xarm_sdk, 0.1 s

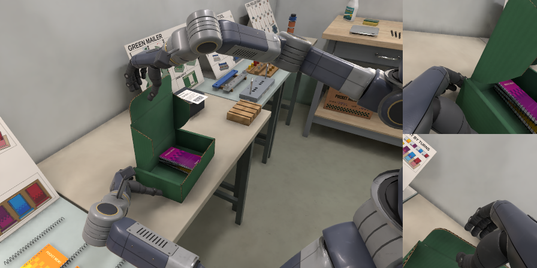R 663 61 1088, 30 2 -95, 95 8 30, 36, tips 15 21 125, 21 73 125, 4 71 126, -12 74 121, -28 75 109. L 625 134 842, -16 -81 -56, -97 22 -5, 96, tips 15 12 123, 21 -102 125, 4 -106 125, -13 -107 122, -27 -103 103. Base. Camera 211 515 1402, 42 -69 -59, -86 -52 0
right.set_servo_cartesian([663.2, 61.1, 1088.3, 162.7, 0.3, 94.8])
right.set_gripper_position(322)
right.move_thumb(15.1, 20.7, 124.7)
right.move_index(21.2, 73.0, 125.4)
right.move_middle(4.1, 71.0, 125.6)
right.move_ring(-12.2, 74.4, 121.2)
right.move_little(-27.6, 74.6, 109.3)
left.set_servo_cartesian([625.4, 134.2, 842.3, -175.1, -55.9, -106.9])
left.set_gripper_position(850)
left.move_thumb(14.7, 11.9, 123.0)
left.move_index(21.1, -102.2, 125.4)
left.move_middle(4.4, -105.8, 124.9)
left.move_ring(-12.6, -106.6, 121.7)
left.move_little(-27.4, -102.7, 103.1)
base.move(0.0, 0.0, 0.0)

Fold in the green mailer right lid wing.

right.set_servo_cartesian([664.9, 61.3, 1079.7, 162.6, 0.4, 94.7])
right.set_gripper_position(239)
right.move_thumb(15.1, 25.7, 124.7)
right.move_index(21.2, 68.0, 125.4)
right.move_middle(4.1, 65.0, 125.6)
right.move_ring(-12.2, 71.3, 121.2)
right.move_little(-27.6, 69.7, 109.3)
left.set_servo_cartesian([623.4, 132.6, 842.9, -175.1, -55.9, -107.1])
left.move_thumb(14.9, 11.5, 123.4)
left.move_index(21.1, -107.2, 123.4)
left.move_middle(4.4, -106.0, 124.9)
left.move_ring(-12.6, -106.8, 121.7)
left.move_little(-27.7, -103.9, 102.2)
base.move(0.0, 0.1, 0.0)
